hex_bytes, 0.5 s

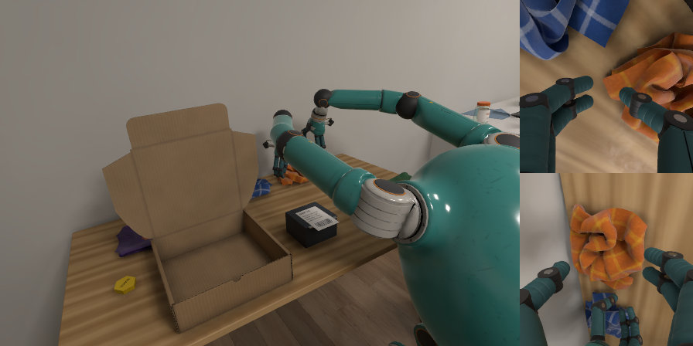R 180 416 1207, -18 93 33, 44 38 -82, 80, tips 0 -49 146, 12 48 147, -12 48 147. L 52 493 1149, -6 99 11, 43 -8 90, 27, tips 0 23 145, 12 -22 146, -12 -22 146. Base. Camera 1362, -3 39 92, 100 9 0

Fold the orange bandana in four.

8008008008008008005DF8008008008008008008008008007E981D8327FD7DA857C7B800800800800800800800800800800800800
